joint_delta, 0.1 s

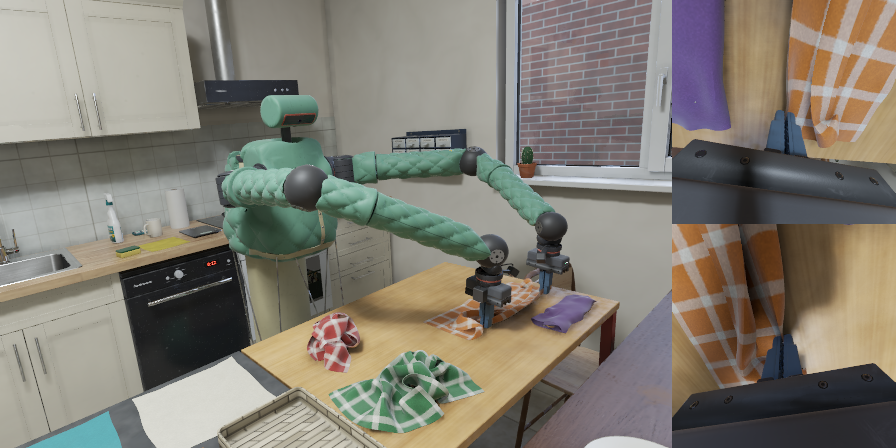R joints 97 10 -120 71 -69 67 -34, 892 60 147, -7 1 -100, 100 -4 -7, 3. L joints 94 44 -113 78 99 -74 -60, 902 371 146, -7 0 -100, -100 3 7, 2. Torso joints 694. Base. Camera 1498 -898 707, -77 60 -23, 63 78 -8

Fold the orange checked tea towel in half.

R501501499504500500503503 L500503500504499500502502 B500500500
